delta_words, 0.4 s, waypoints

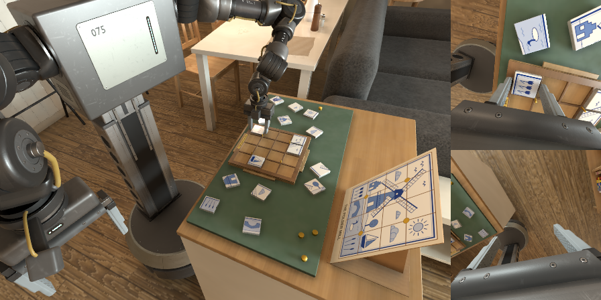R -238 370 168, 0 100 0, -66 0 -75, 110. L 91 681 819, 0 100 0, 90 0 -44, 57. Base. Camera 724, -5 70 72, 100 7 0

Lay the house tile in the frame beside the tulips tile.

L right 15 up 27 away 9 cw 7 open 5 B500500500
